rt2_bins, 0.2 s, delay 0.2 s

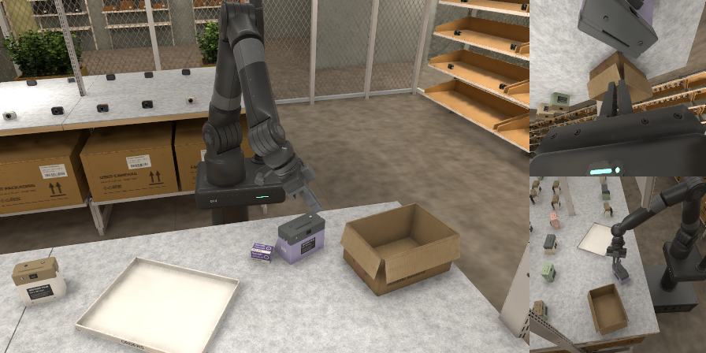R 551 230 172, 11 53 -84, -98 20 -1, 6. Camera 1343 28 718, -87 8 -49, 11 99 -3

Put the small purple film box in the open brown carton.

0 125 111 123 128 128 123 149
